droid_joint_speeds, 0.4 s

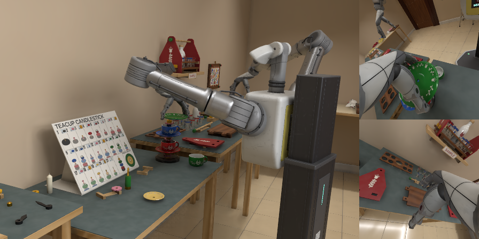R joints 7 145 -31 107 -22 29 156, 502 -487 331, 0 0 -100, 100 0 0, 104, tips 9 -10 133, 25 112 135, 7 113 135, -11 113 131. L joints 101 54 -80 103 137 -59 -45, 555 26 248, -5 -2 -100, 29 96 -3, 104, tips 8 16 129, 25 -121 129, 7 -123 127, -11 -122 126. Torso joints 558. Base. Camera -585 1363 570, 63 -76 -19, -76 -65 5

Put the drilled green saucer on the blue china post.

[0.01, 0.00, -0.01, 0.01, 0.00, 0.00, 0.00, 0.00, 0.000, 0.000, 0.000, 0.000, 0.000, 0.000, 0.000, 0.000, 0.000, 0.000, 0.000, 0.000, 0.00, -0.49, 0.06, -0.82, 0.01, -0.28, -0.17, 0.00, -0.002, 0.001, -0.002, 0.000, 0.000, 0.000, 0.000, 0.000, 0.000, 0.000, 0.000, 0.000, 0.000, 0.000, 0.000, 0.000]
